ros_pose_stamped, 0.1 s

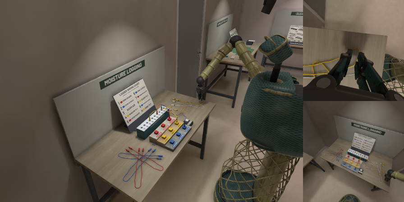R 582 -437 80, -8 -20 -98, -92 38 0, 18. Base. Camera 300 1427 1166, 36 -77 -52, -91 -40 -5
pose: {position: {x: 0.5815, y: -0.4371, z: 0.0804}, orientation: {x: 0.553, y: -0.827, z: 0.061, w: 0.087}}
gripper: {position: 0.0181}
base: {forward: 0.0000, left: 0.0000, turn_left: 0.000}

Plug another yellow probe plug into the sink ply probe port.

pose: {position: {x: 0.5842, y: -0.4354, z: 0.0870}, orientation: {x: 0.447, y: -0.887, z: 0.050, w: 0.103}}
gripper: {position: 0.0511}
